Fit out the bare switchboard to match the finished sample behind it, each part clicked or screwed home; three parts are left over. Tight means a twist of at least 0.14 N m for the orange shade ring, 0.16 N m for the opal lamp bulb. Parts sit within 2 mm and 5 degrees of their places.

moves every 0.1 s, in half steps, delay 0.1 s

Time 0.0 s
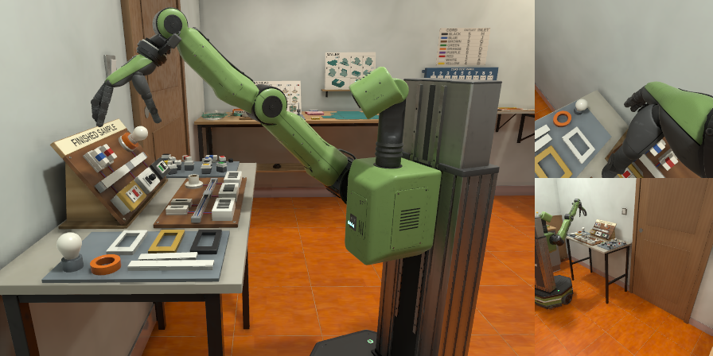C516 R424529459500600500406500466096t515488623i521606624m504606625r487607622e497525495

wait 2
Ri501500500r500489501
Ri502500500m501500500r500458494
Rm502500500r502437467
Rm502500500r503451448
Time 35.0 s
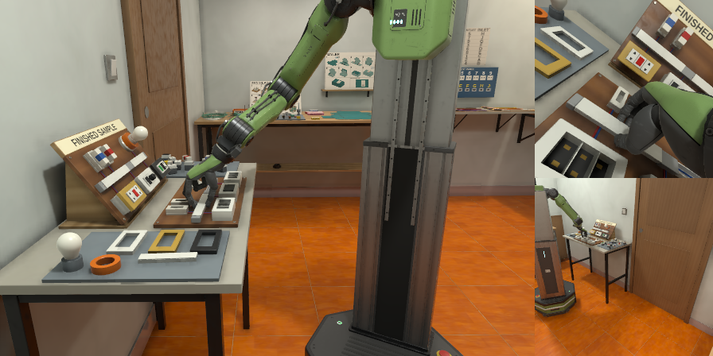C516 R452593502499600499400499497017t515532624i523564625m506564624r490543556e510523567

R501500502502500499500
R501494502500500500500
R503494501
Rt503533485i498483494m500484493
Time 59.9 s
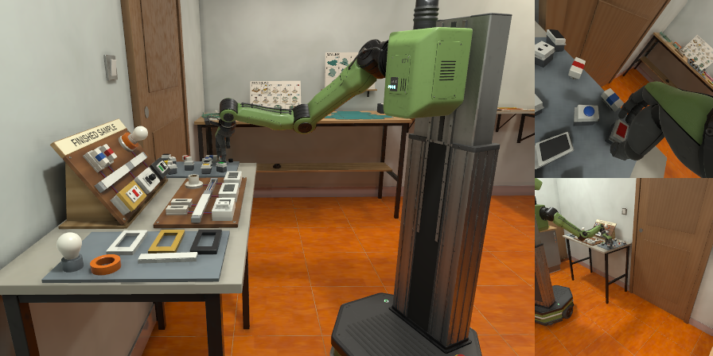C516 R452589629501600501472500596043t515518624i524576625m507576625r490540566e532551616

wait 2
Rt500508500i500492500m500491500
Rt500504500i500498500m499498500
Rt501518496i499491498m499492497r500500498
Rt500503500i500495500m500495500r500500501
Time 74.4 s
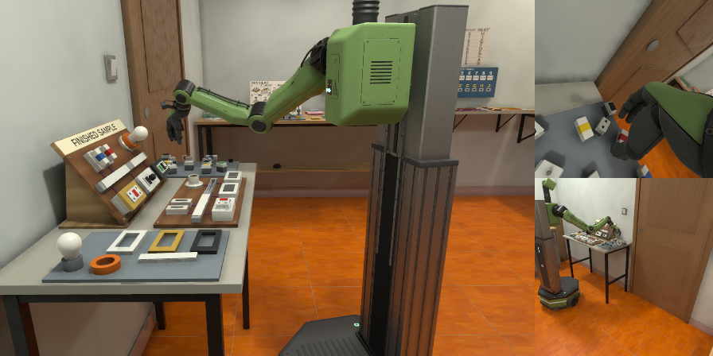C516 R407570623502600509446493584042t515518624i524575626m507575625r490540566e493547595

R468494549488512503500
R484496526
R496498508498502501500
hold
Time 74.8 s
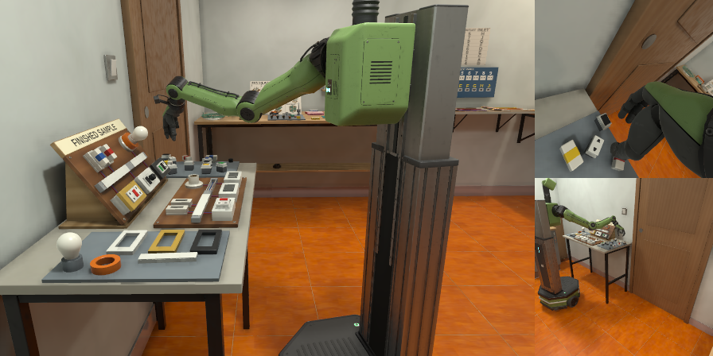C516 R401570632502600502451499587042t515518624i524575626m507575625r490540566e484537594

hold
R499530491i499499500m500499500
R497562485498498501500t500501500
R496578483498496501500
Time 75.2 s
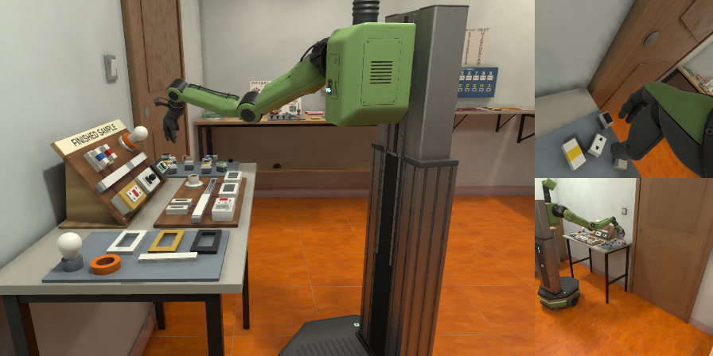C516 R401574631502600502451499587042t515518624i524574626m507575625r490540566e484538594

R497576488498498504500
R500558493
R501536497498500501500
R500516500
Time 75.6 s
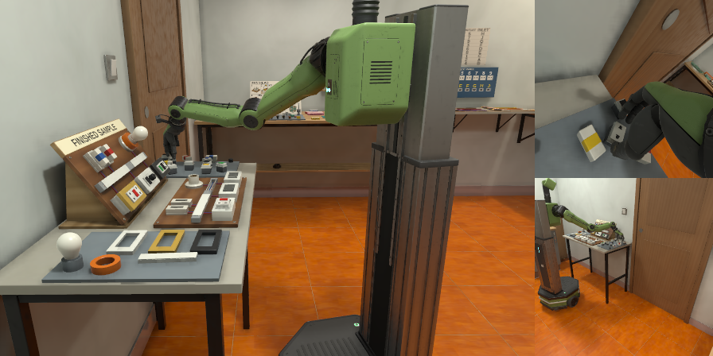C516 R401588629500600500450500587040t515519624i523574626m507574625r490540566e486543591

hold
hold
Rt500504500i500495500m500496500
Rt500510500m500495500
Ri501494500m500495500
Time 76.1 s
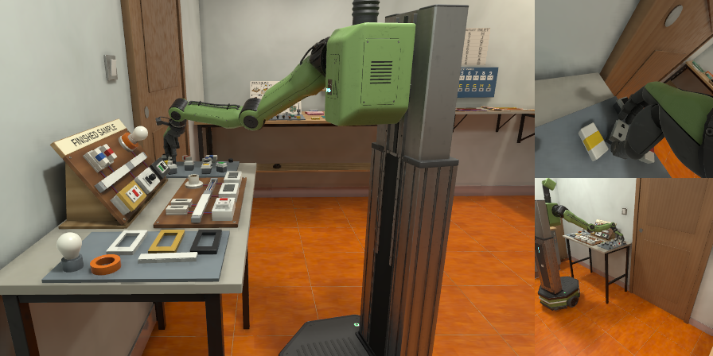C516 R401589629500600500450500587036t515521624i523571626m507572625r490540566e486543591

Rt500503500i500494500m500495500
Rt500505499i500496499m500496499
Rt502523493i498489497m499489496r500501498
Rt504538484i498483494m499484493r500500497
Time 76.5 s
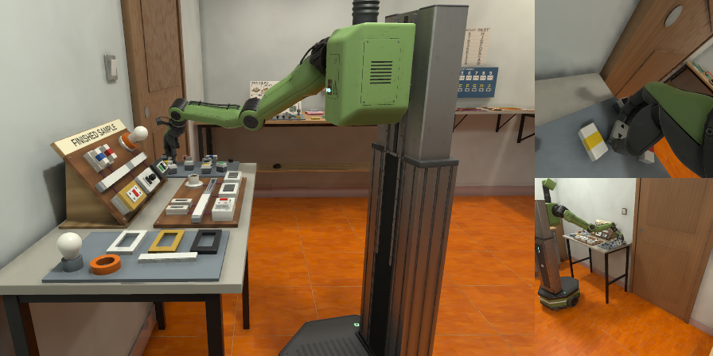C516 R401589629500600500450500587028t515525624i524568626m507568625r490540566e486543591

Rt505540482i498481493m499482492r500500497
R500496500i498479493m499481492r500500497
R500470500502500499500t505537484r500500497
R499440498504498499500t504535486i497481494m499482493r500500497
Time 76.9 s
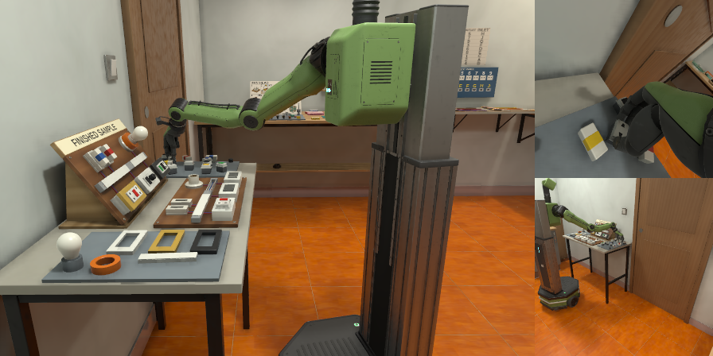C516 R401589629500600500450500587026t515527624i524568625m506568625r490540561e486543591

R503424486506496498500t504531488i497483495m500484494r500501497
R512426468506492498500t503527491i498485496m500487495r500501497
R525452434512484499500t503524492i498487496m500488496
R538482404512476499500t502522493i498488496m499489496r500501498
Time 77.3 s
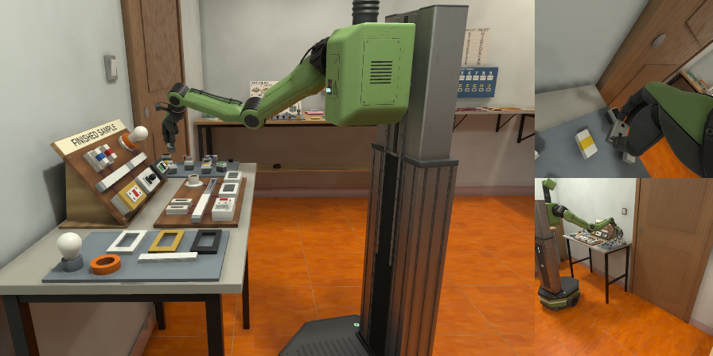C516 R402573624500600505446496584026t515527624i524568626m507568625r490541558e487542593

R543498389506474498500t502520494i498489497m499490497
R540502385500478500500i499489497r500501499
R536502386494480499500t503524493i499487497m499489496r500501499
R533502393492482498500t503526491i499486496m500488495
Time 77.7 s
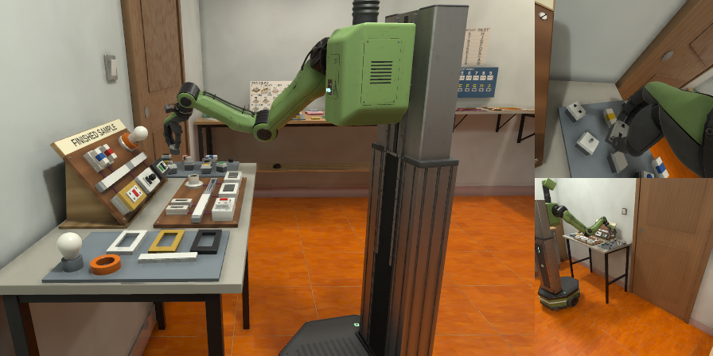C516 R412572601498600509432492573027t515526624i523568625m506568625r490542556e496554591

R526502410490486500500t503528490i498485496m500487495
R519502432492492498500
R510502462494496499500
Rt503527491
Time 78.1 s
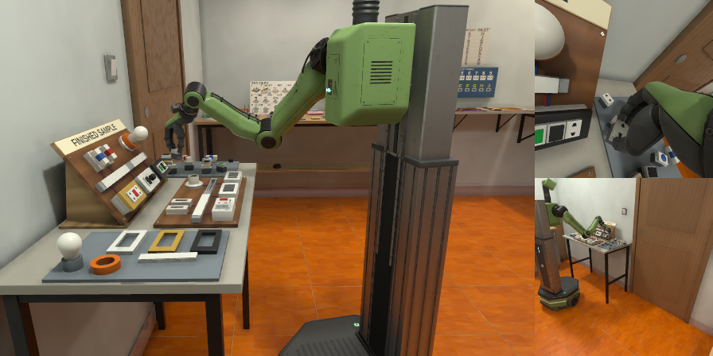C516 R417572584498600504426496567026t515527624i523568626m507568625r490543555e499560585

R498502497
R498500497499500498500t503526491i499486495m499488495
Rt502525492i499487496m499488496
Rt502524492m499489496
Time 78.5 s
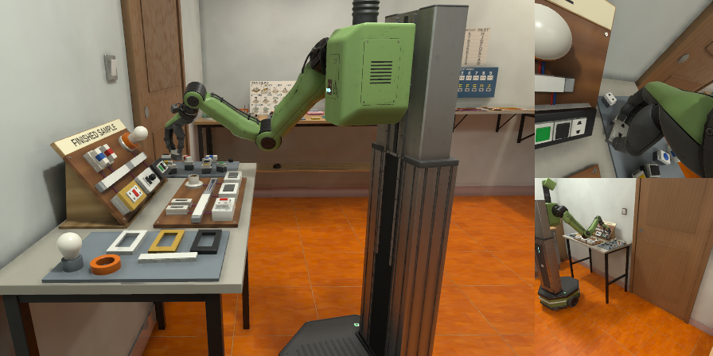C516 R417572583499600503426497567026t515526624i524567625m507568625r490543555e499560584

R500500500
hold
Rt503525492 B498500503
B493500511
B486500522
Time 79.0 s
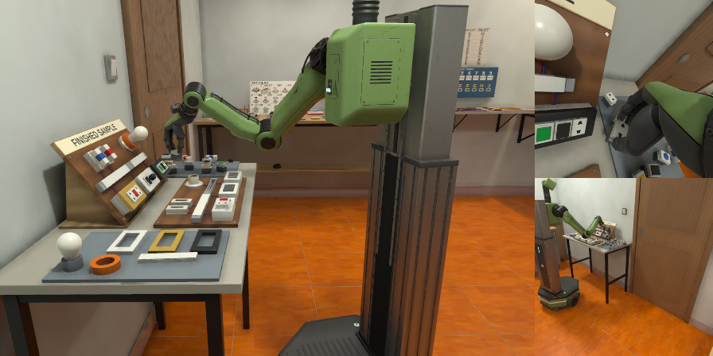C516 R417572583499600503425497567026t515526624i524567625m506568625r490543555e499560584

B479499533
B472499544
R501498497 B466498552
B460498561
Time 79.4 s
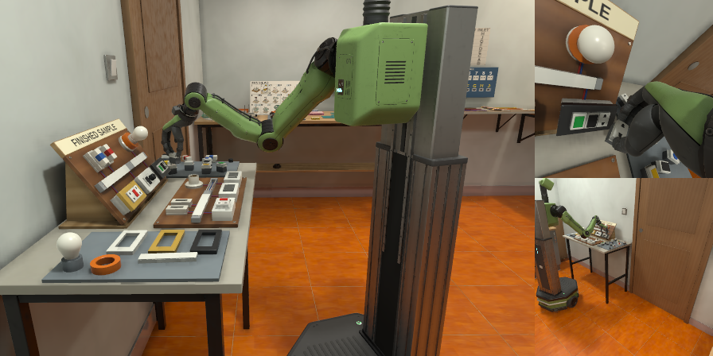C516 R419572570499600503419497559026t515526624i524567625m506568625r490543555e500560579

R502498499 B456498567
B453497573
B452497577
R501500497500498500500 B451496578
